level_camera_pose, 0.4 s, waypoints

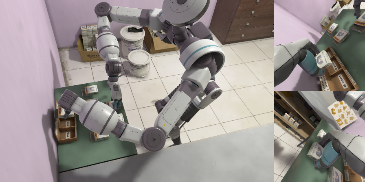R -115 1210 963, -23 97 -6, 27 0 -96, 62, tips 21 16 153, 30 99 155, 6 99 155. L -377 1087 815, -33 94 -7, 20 0 -98, 62, tips 22 -16 153, 30 -99 154, 6 -99 154. Base. Camera 2036, 2 74 67, 100 -3 0
R471803491477597494527500404062t500500500i500500500m500500500 L406772454467594493520500402062t500500500i500500500m500500500 B500500500

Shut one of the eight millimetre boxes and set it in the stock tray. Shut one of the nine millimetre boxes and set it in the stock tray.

R468793491477597494527500404047t500513499i500491499m500495499 L404777454469595494518500402047t501487499i500508499m500505499
